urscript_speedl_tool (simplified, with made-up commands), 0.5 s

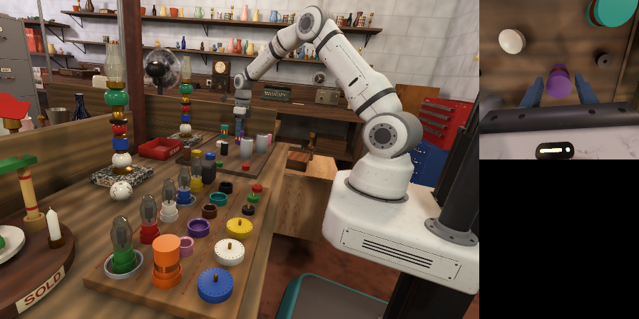R 24 277 1106, 0 100 -1, 25 1 97, 52. Camera 340, 3 35 94, 100 -9 0

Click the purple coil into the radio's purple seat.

speedl(in_tool([-0.001, 0.000, 0.026, 0.00, 0.00, 0.00]), a=5)
rq_move(227)
